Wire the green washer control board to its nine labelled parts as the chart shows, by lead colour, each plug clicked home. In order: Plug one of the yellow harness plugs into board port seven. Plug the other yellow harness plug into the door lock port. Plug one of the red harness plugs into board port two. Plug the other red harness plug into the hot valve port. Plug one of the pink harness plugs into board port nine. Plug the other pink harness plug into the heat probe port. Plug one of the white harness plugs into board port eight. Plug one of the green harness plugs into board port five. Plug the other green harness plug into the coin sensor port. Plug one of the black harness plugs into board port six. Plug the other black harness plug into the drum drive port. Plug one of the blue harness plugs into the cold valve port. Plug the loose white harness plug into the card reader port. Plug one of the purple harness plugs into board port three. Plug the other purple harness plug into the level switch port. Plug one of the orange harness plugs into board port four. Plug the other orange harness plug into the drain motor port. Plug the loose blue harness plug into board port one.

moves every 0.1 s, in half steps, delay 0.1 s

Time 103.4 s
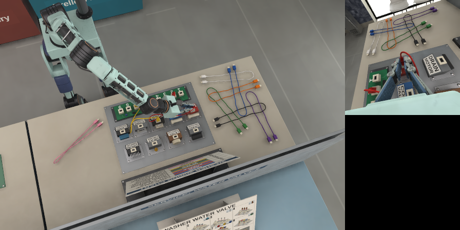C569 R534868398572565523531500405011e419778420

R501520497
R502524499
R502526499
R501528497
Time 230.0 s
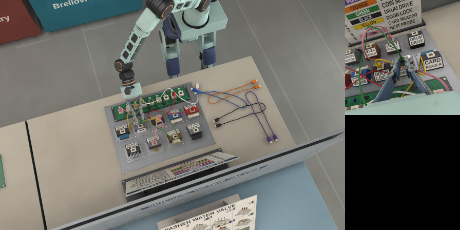C569 R469869385524562426405499468015e496755466

R497500488
R499500492
R501504497
hold
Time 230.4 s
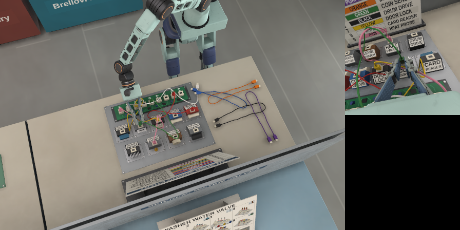C569 R469869383525562426405499468015e496756465

R498504501
R498504501
R497504499
R499504496
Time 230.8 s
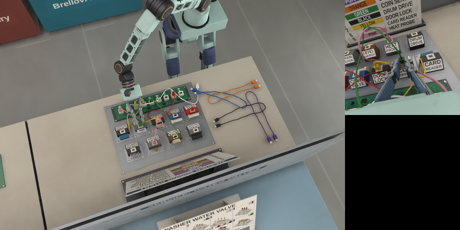C569 R469870383525562425405499468015e496756465

R500504496
R503506497
R504504500
R503506501
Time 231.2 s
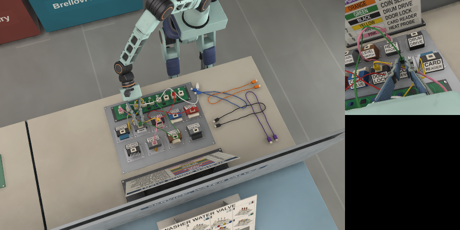C569 R469870382524562425405499468015e496757465

R500508500
R500510500
R500512500
R500514500
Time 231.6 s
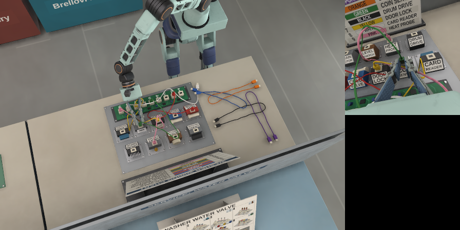C569 R469870382525562425405499468015e495757465

R500514500
R500516500
R500520500
R500522500
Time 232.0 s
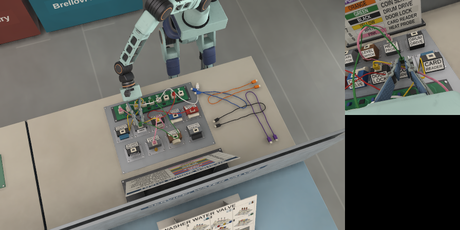C569 R469871382525561425405499468015e495758465

R500524500
R500526500
R500530500
R500532500
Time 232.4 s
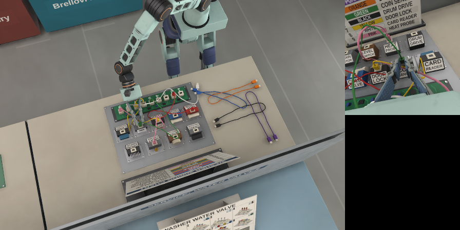C569 R469871383525560424405499468015e494759465

R499500498502500499500
R499496498502500499500
hold
hold
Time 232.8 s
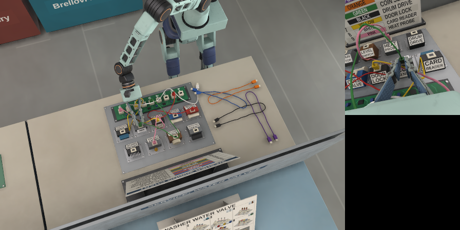C569 R469872382525561425405500468015e495758465

hold
hold
R500496500501500502510
R500496500501500502509
R501500502
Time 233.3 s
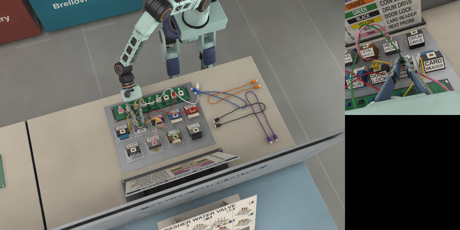C569 R469872382525562425405499468017e495758465

hold
R499498507
R494484522
R490466539
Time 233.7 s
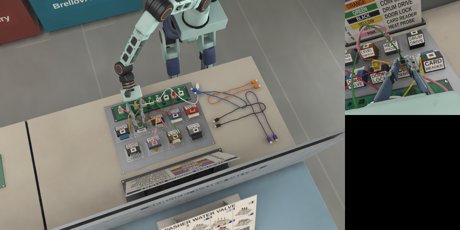C569 R469871383524562425405499468024e495757465

R485448553
R495430558
R521414548
R556416527
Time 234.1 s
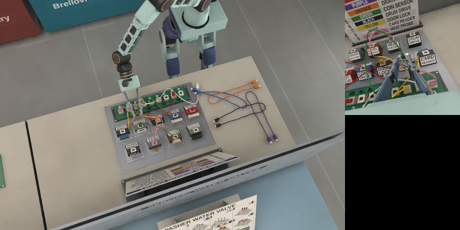C569 R466861393524562425405498469024e497748472

R592436504502498499500
R616458488506492500500
R625472478519478505500
R624480476530466512500
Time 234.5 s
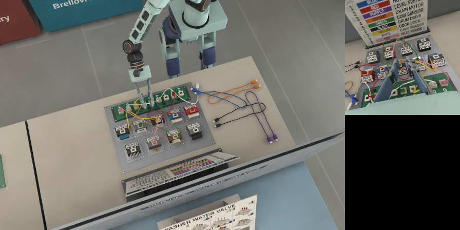C569 R484846396525563427406499467024e511734481

R620486476538456519500
R615492476543450526500
R615498476546446534500
R617504475544442541500
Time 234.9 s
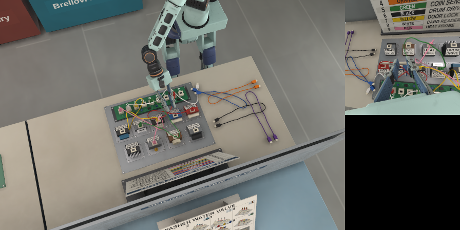C569 R510843391533583455420499440024e527730479

R615510476539440545500
R612516479534442549500
R611522482528442554500
R608528485520440556500
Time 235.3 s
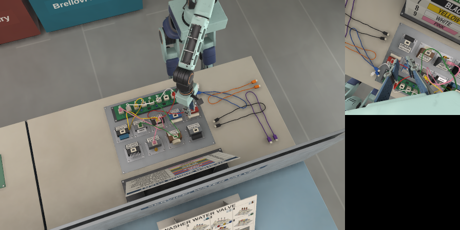C569 R534844386513599493453500412024e546736467

R605536488514440557500
R600546491508442559500
R595556495502444559500
R585564496496446555500
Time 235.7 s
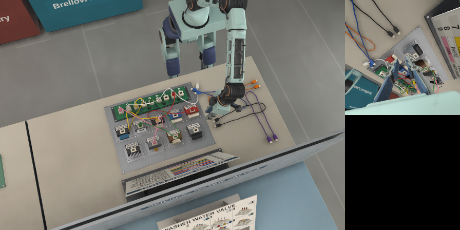C569 R557852383470595501496500400024e573747462

R568570499492452546500
R549572500493464535500
R529566502495480519500
R513554501497490508500
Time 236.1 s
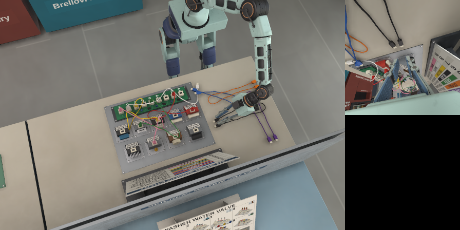C569 R573866382441579482531501405024e597761466

R503536501
R503524501
R503512501
hold
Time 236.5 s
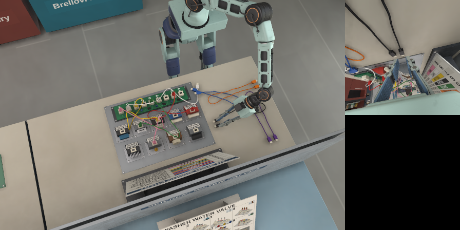C569 R575875382439576478535501406024e602767466

hold
R500500500500500500495
R499504498
R499508496
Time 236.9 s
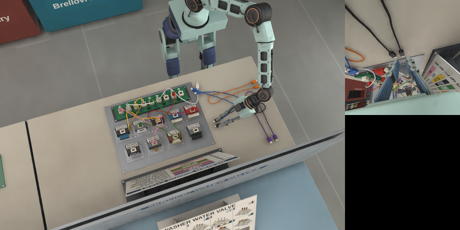C569 R575875382439577478535501406019e602768466

R499510496
R499510496
R499512496
R499512498
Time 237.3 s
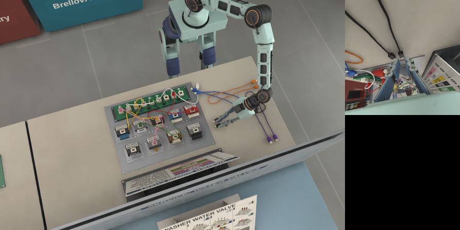C569 R575877382439576478535501406019e602769465

R500512500
R500510500
R500510500
R500510500
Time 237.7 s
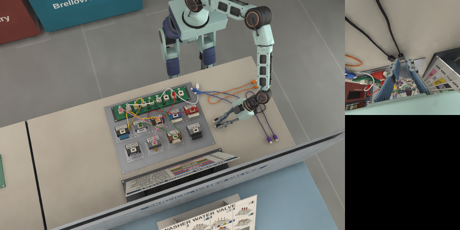C569 R575880381439576478535501406019e602771464

R500510500
R500508500
R500506500
R500506500
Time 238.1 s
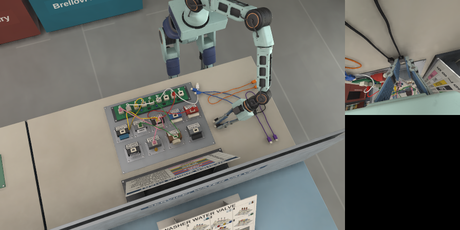C569 R575882381439576478535501406019e603772464

R500506500
R500504500
R500500500
hold
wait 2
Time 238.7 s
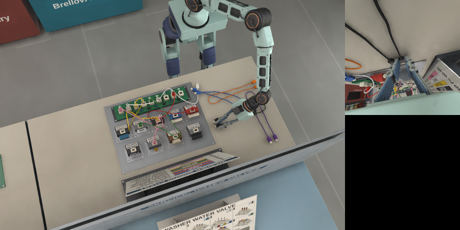C569 R575882381439576478535501406019e603773464

hold
hold
R500500500500498500481
hold
R500500500500500500500
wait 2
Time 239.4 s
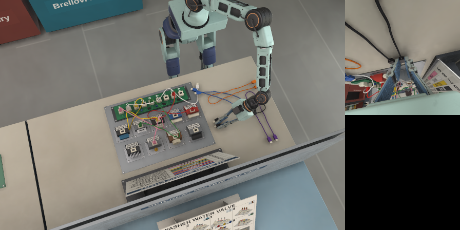C569 R575882381440576478535501406015e603773464

hold
hold
hold
R500500500500500500510
R500500500500500500506
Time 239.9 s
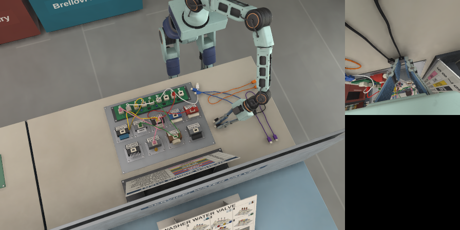C569 R575882381440576478535501406015e603773464

hold
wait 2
R503500501
R503500501500500500479
R503500501
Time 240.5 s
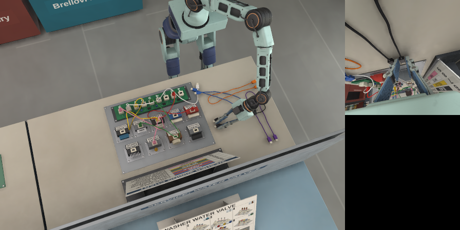C569 R575882382440576478535501406021e603773464

hold
hold
hold
hold
